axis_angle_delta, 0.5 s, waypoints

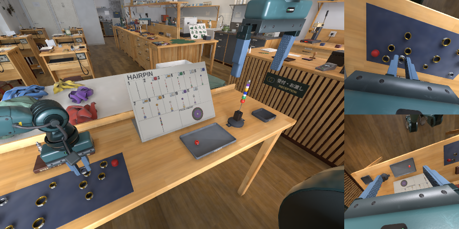R 348 -332 371, 0 0 -100, 0 100 0, 110. L 461 134 73, 1 0 -100, -15 99 0, 19. Base. Camera 111 -32 476, 76 -29 -59, -36 -93 0

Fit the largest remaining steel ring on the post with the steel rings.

right position: 0.0 0.0 0.0
left position: 12.8 13.7 5.8; rotation: 0.89 -0.45 0.03 0.2; gripper: 1.1
base: 0.0 0.0 0.0
